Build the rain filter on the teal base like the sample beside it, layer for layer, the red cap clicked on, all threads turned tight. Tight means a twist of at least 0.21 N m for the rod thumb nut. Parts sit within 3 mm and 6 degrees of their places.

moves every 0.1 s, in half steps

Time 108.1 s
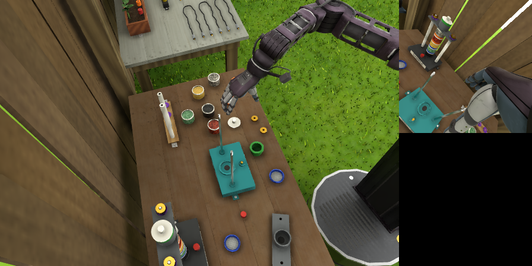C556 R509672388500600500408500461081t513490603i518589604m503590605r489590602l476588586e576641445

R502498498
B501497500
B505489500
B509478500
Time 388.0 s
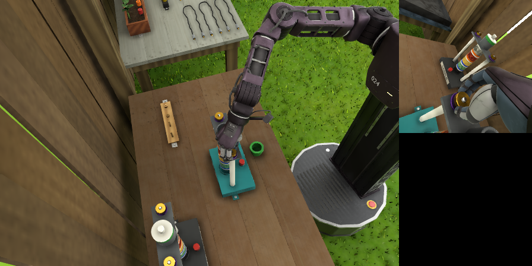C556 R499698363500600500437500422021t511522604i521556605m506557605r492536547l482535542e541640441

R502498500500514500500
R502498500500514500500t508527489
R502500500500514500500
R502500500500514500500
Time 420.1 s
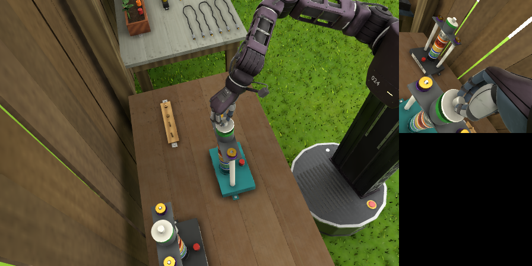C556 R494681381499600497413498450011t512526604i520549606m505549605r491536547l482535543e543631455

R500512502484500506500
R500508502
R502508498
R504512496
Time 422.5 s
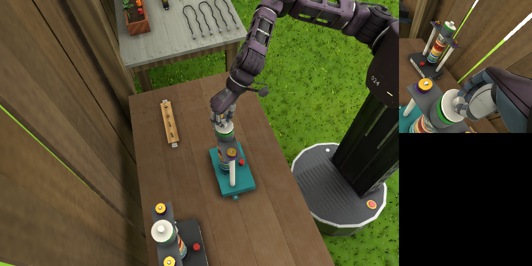C556 R494682381497600491413493450011t512526604i520549605m505549605r491536547l482535543e543632458

R504510500
R502512500
R502510498
hold
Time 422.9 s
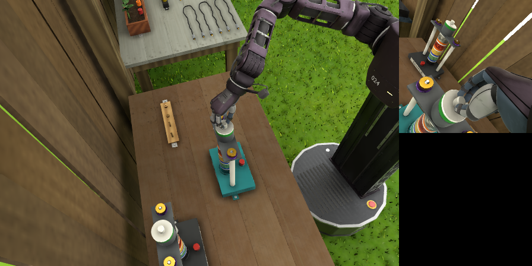C556 R494684381497600491413493450010t512526604i520549605m505549605r491536547l482535543e543633458

R502498498
hold
Rt501511497m500499500
hold
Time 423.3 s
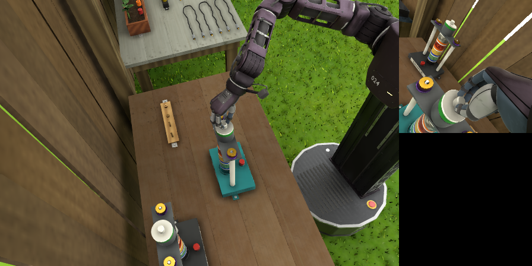C556 R494684381497600492413493450011t512526604i520549605m505549605r491536547l482535543e543633458

hold
hold
R504494500
R504486500
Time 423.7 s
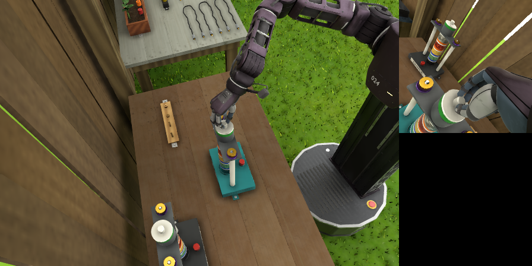C556 R494683381497600492413493450011t511526604i520549605m505549605r491536547l482535543e543633458

R502480500
R502480498
R504486498
R504492498
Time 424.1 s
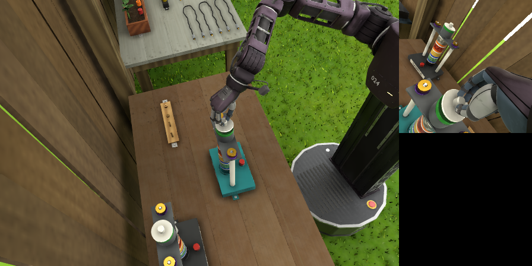C556 R494680381497600492413493450011t511526604i520549605m505549605r491536547l482535543e543632458

hold
R502496500
Rt503511496m500497499
hold
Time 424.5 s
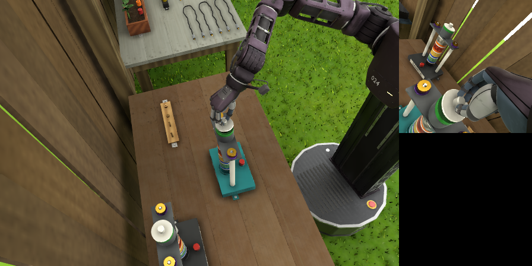C556 R494680382497600491413493450011t511526604i520549605m505549605r491536547l482535543e544632459

R502500498
R502504498
R502508498
R504510498
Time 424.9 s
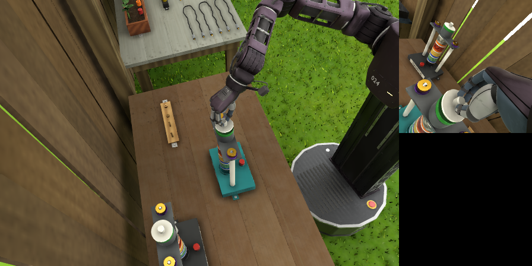C556 R494681381497600492413493450011t512526604i520549605m505549605r491536547l482535543e543632458

R504510498
R504510498
R502510498
R502510498
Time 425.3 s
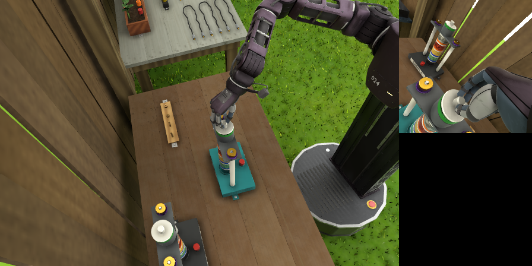C556 R494683381497600492413493450011t512526604i520549605m505549605r491536547l482535543e543634458

R504508500
R504504500
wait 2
Rt502506499i499494499m500499500
Rt500501500i500499500m500499500
Rt500498500i500502500m500502500
